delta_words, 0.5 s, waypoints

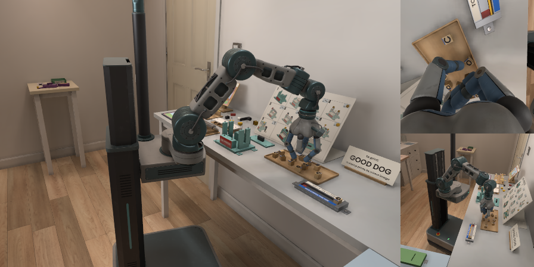R 400 460 980, 0 100 0, -82 0 57, 25, tips 0 -22 158, -22 0 94, 0 22 158, 16 0 122. Base. Camera 528, 1 36 93, 100 -2 0

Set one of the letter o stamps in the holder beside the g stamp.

R left 4 down 36 near 8 cw 2 close 1t500499500i499500504m500499500r508500484 B500500500
